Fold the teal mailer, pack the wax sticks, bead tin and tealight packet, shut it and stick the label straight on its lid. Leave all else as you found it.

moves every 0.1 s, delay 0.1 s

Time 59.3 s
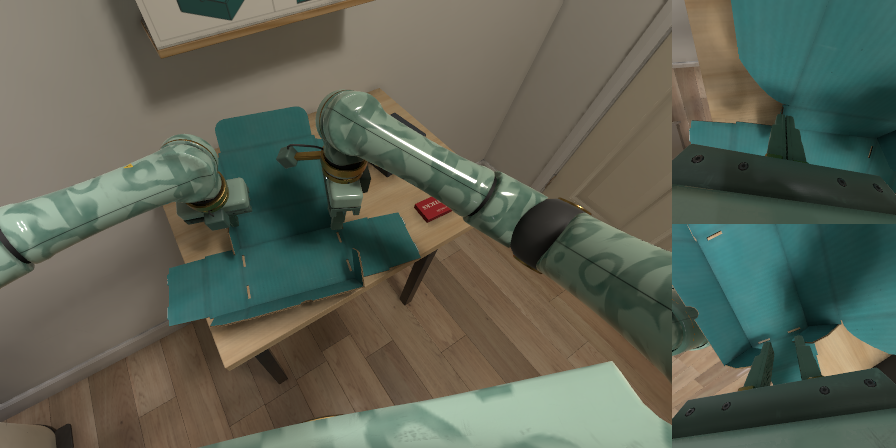C555 R500622341489599500486498599030e569583309 L452632346500597526597494522000e401569281 E490555

R466510486500512513500
R466517489501511513500
R467522492501511513500
R469525494501512513500
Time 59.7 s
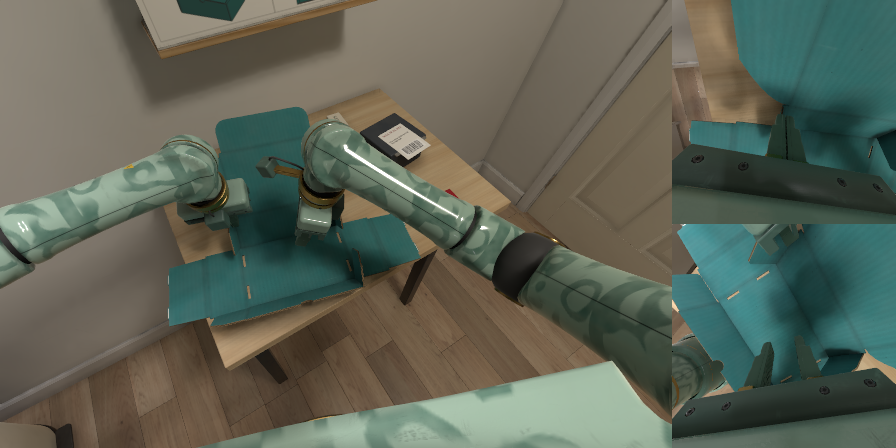C555 R485627335470595504504497600030e564591301 L452632346500596526597494522000e401569281 E490555

R470526496501512513500
R471525497501511512500
R473524498501509510500
R477523498502507508500
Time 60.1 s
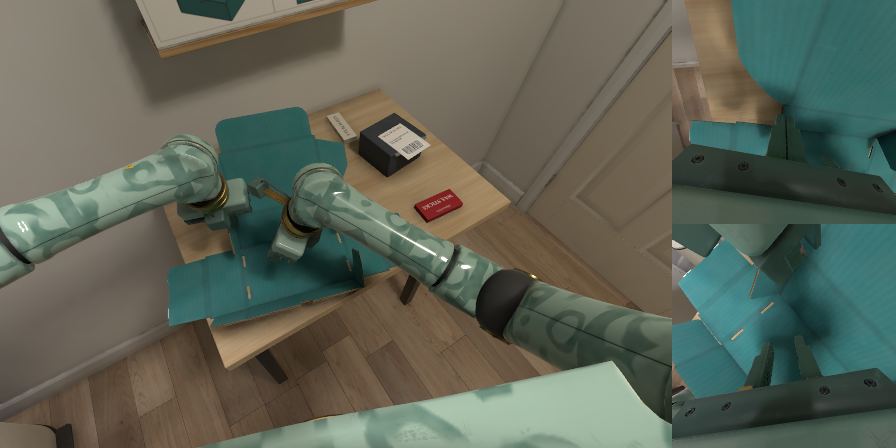C555 R471638333455589511522499598030e559599292 L452632346500597526597494522000e401569281 E490555

R487519499
R496515500
R500511500
R500508500
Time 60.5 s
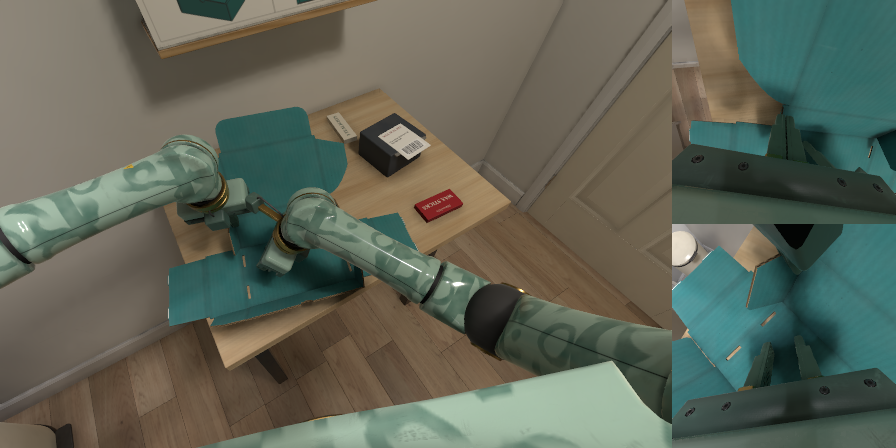C555 R466645333451586514526499596030e555601288 L452632346500596526597494522000e401569281 E490555

R499510500
R499512500
R499513500
R499513500500500499500
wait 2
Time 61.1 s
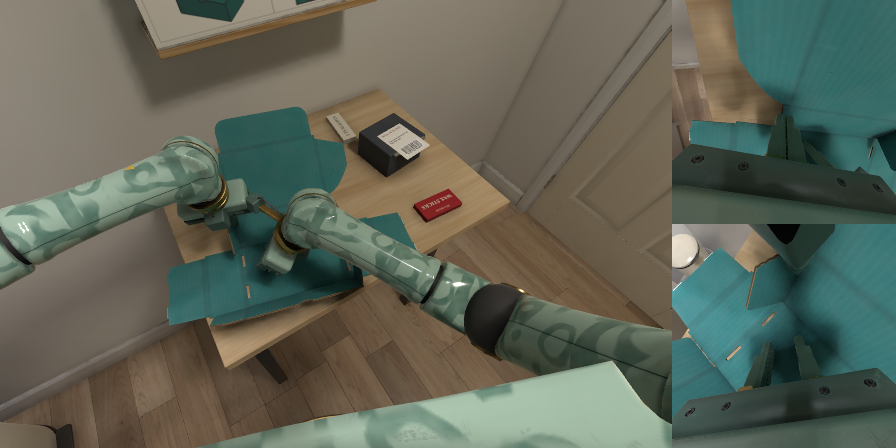C555 R466646333449585514526499596029e555601288 L451632347499596527597495522000e401569281 E490555

R500514500 L500500501
R501515500 L500498502
L500496503
L500494504499500499500
L499492504494500498500
L499490504488500496500
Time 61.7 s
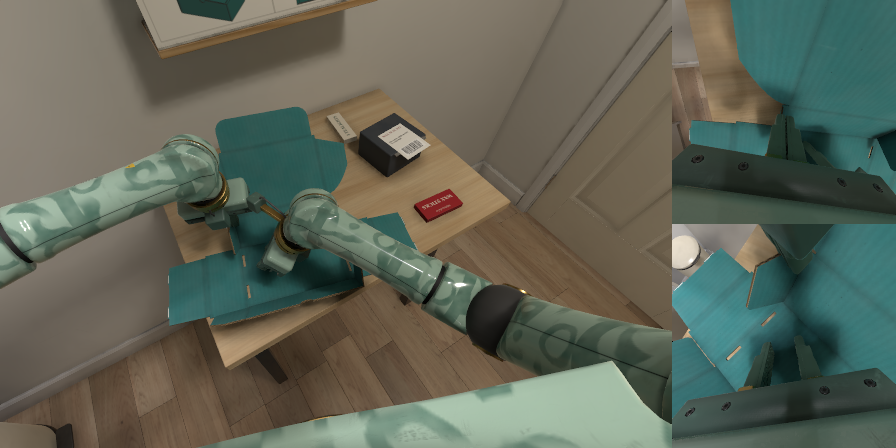C555 R466645333449585514526500596029e556601288 L452632347500597526597494523000e402569281 E490555

L500489502484501495500
L502489500482501495500
L502490499481500494500
L502490499480500494500
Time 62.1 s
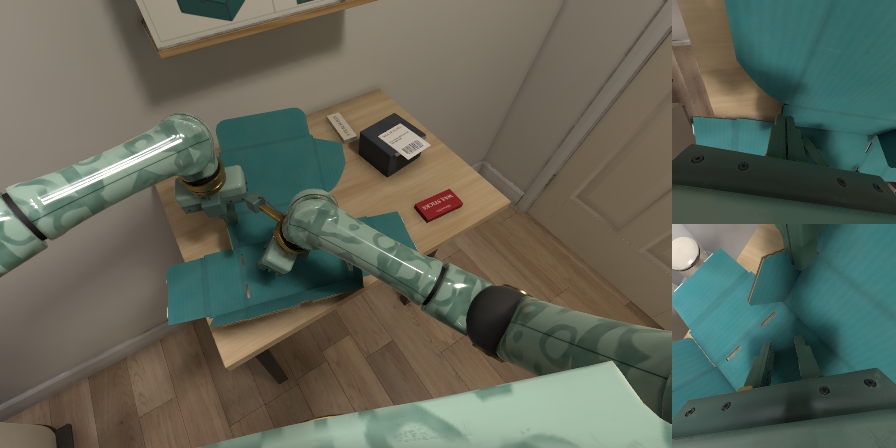C555 R466645333449584515527499596030e556602288 L451632348505600506597494523001e407566286 E490555

L502490499480500494500
L502489500482500494500
L502489500494500498500
L501490500507500502500
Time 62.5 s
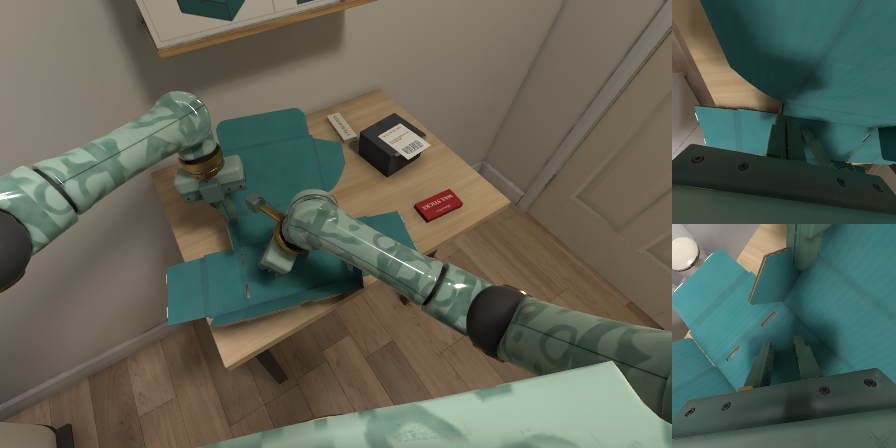C555 R466645333449584516527498596029e556602288 L451632347513598482596492526000e417564292 E490555

L500491500514500504500
L498491502515500505500
L497492504516500505500
L497492505517500505500
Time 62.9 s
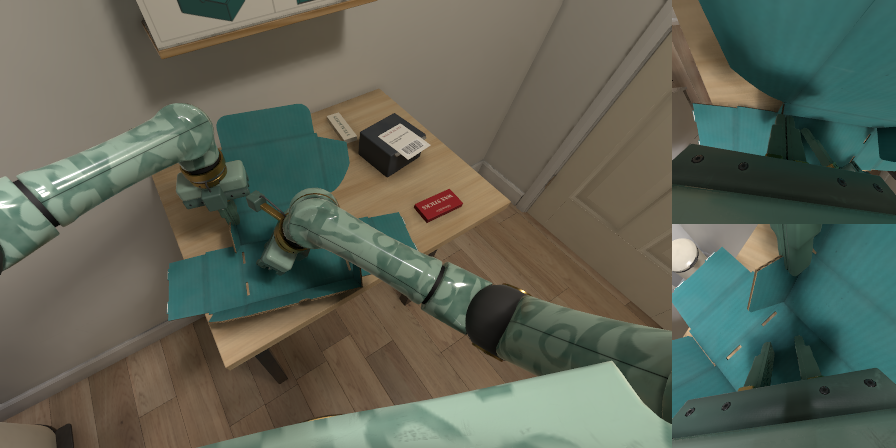C555 R466645334448584516527498596029e556601288 L452631347507600499597493524000e409565287 E490555

L496492505512500503500
hold
hold
R503517494 L496492506
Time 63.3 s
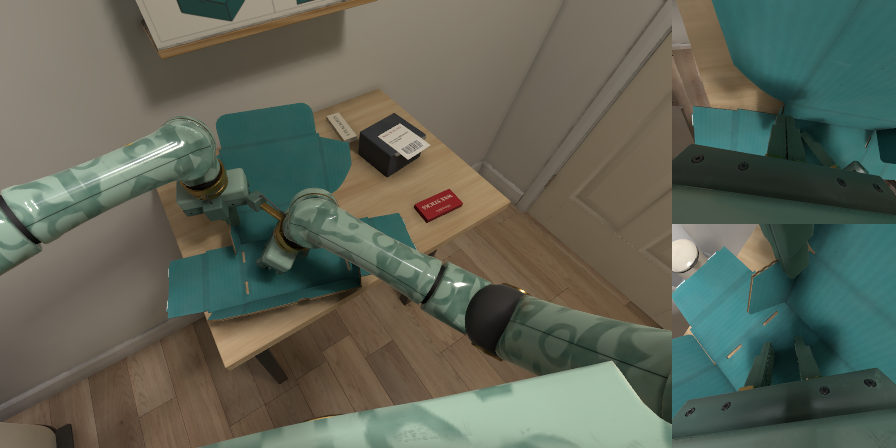C555 R465645335448584516527498596029e556601288 L452631346504599512597493522000e404566284 E490555

R503519494 L496490507503499502500
L496489507497499500500
L496489507491499498500
L497489506487499497500
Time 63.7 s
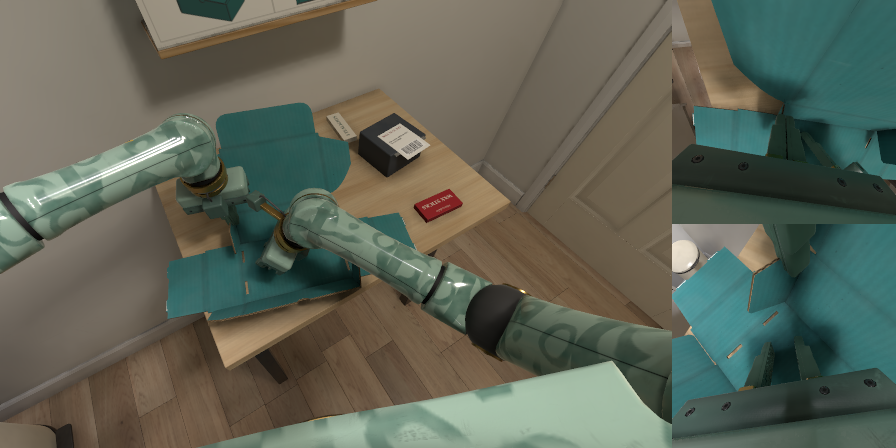C555 R465645334448584516527498596029e556601288 L452631347505600508597494523000e406566286 E490555

L498489504485500497500
L500489502484500496500
L501489501483500496500
L501488500488500497500
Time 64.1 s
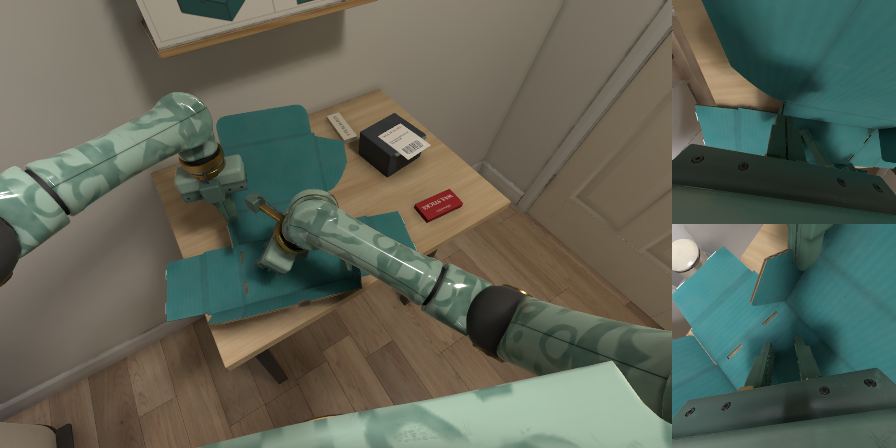C555 R465645334448584517526497596029e556602288 L451631348510599487597494524000e415564291 E490555

L500488501496500499500
L499489501505500501500
L498490501511499503500
L497490502515499505500
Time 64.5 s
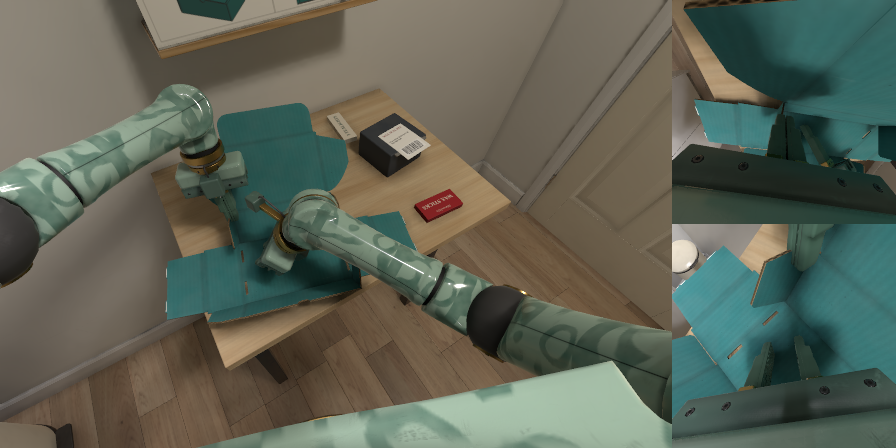C555 R465644334448584517527497596029e556602288 L452630348511598483597493524000e416563292 E490555

R504522494 L496490504517499505500
L496490506518500505500
L495490507519500506500
L495490507520499506500
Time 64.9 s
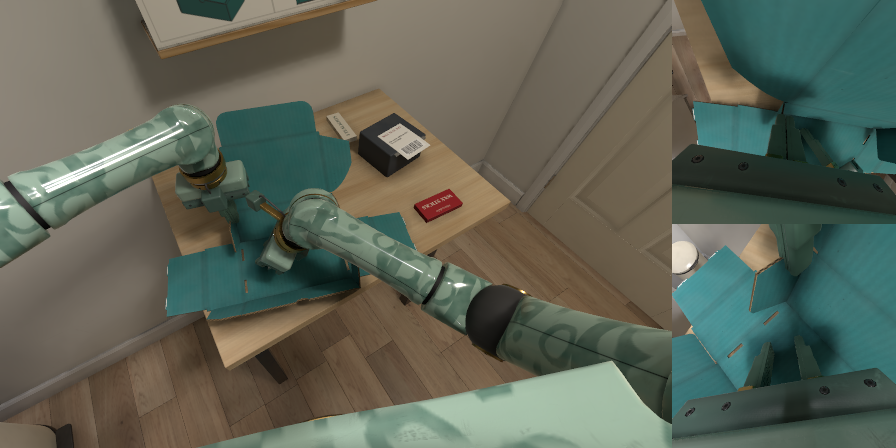C555 R465645335448583517528497596029e556601288 L452630347505600505597494523000e406565287 E490555

L495491506520499505500
L495491506514499503500
hold
L496491506497499500500
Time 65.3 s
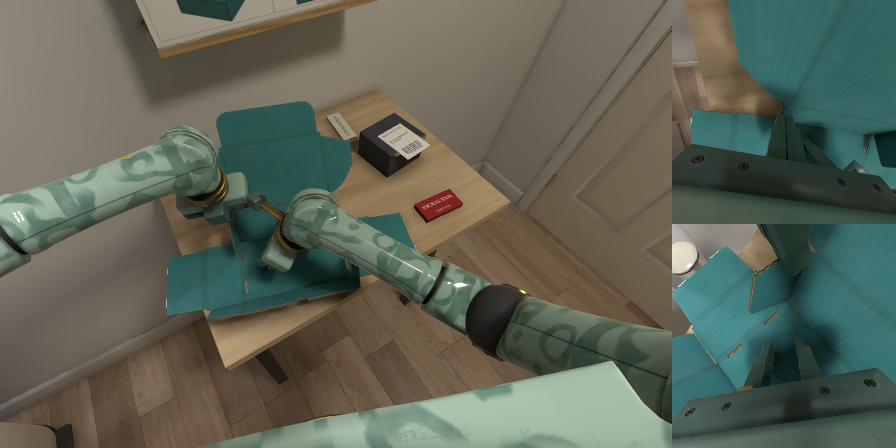C555 R465645335447583517528498596030e556601288 L452630347501597526597494522000e401566282 E490555

L496491505489499498500
L497491504486500497500
L499491502485500497500
L500490500484500497500
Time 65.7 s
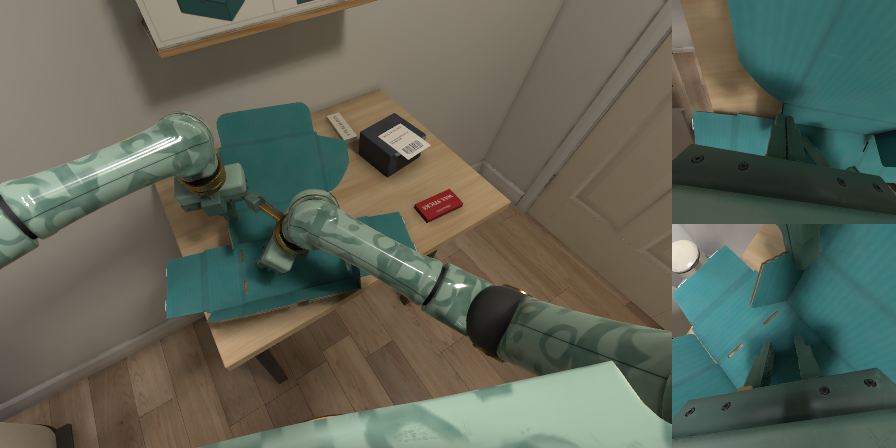C555 R465645334448583517527497596030e556602288 L451630348504599511597493523000e405565285 E490555

L500489500482500496500
L500489500482499496500
L500489500484499496500
L500489500489500497500
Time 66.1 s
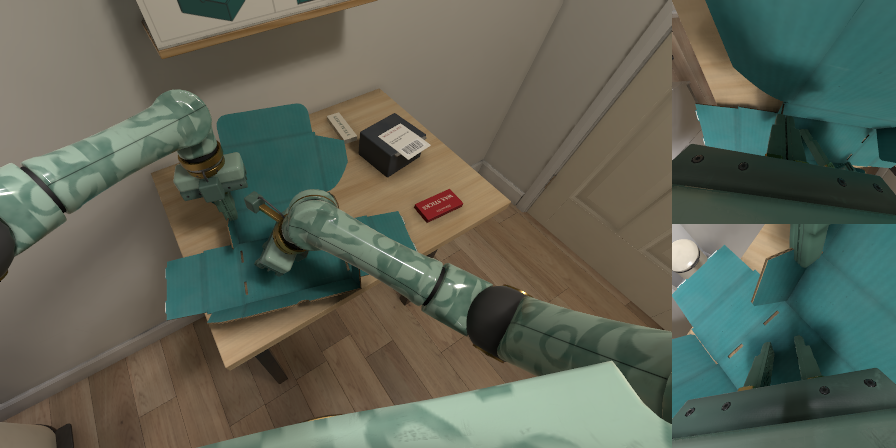C555 R465644334448583517526497596030e556602288 L451630348510599488597494525000e414563291 E490555

hold
hold
hold
L499490502505500502500
